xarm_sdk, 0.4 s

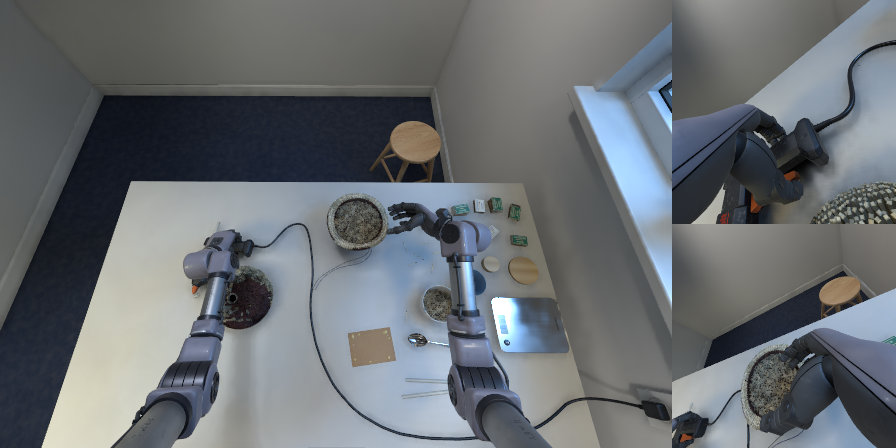R 522 -167 967, -2 88 -47, 88 -21 -43, 77, tips 15 1 125, 25 93 126, 5 93 126, -15 93 122, -37 91 108. L 493 360 771, 0 0 -100, -100 0 0, 54, tips 15 -11 124, 24 -80 125, 5 -80 125, -14 -80 121, -35 -82 110. Base. Head 0 68. Camera 217 0 1697, 37 0 -93, 0 -100 0
right.set_servo_cartesian([521.5, -167.1, 967.2, -137.4, -50.3, 41.3])
right.set_gripper_position(682)
right.move_thumb(15.2, 0.7, 124.6)
right.move_index(24.7, 92.8, 125.8)
right.move_middle(5.0, 92.5, 125.5)
right.move_ring(-14.9, 92.6, 121.8)
right.move_little(-37.3, 90.9, 108.4)
left.set_servo_cartesian([493.0, 360.0, 771.5, 179.8, 0.1, -90.0])
left.set_gripper_position(482)
left.move_thumb(14.6, -10.9, 123.9)
left.move_index(23.5, -80.3, 125.2)
left.move_middle(5.0, -80.4, 125.1)
left.move_ring(-13.7, -80.0, 121.4)
left.move_little(-35.4, -82.0, 109.7)
base.move(0.0, 0.0, 0.0)
head.move(-0.1, 68.1)

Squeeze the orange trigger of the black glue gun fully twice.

right.set_servo_cartesian([530.0, -149.5, 983.9, -116.1, -43.5, 18.1])
right.set_gripper_position(685)
right.move_thumb(14.9, 1.0, 124.8)
right.move_index(24.3, 92.4, 125.7)
right.move_middle(5.0, 92.4, 125.5)
right.move_ring(-14.9, 92.3, 121.8)
right.move_little(-37.3, 91.9, 108.3)
left.set_servo_cartesian([493.8, 354.8, 827.1, 178.9, -1.7, -88.2])
left.set_gripper_position(692)
left.move_thumb(15.6, -1.2, 124.5)
left.move_index(24.8, -94.2, 125.3)
left.move_middle(5.0, -93.7, 124.9)
left.move_ring(-14.9, -93.8, 121.5)
left.move_little(-38.2, -94.6, 106.9)
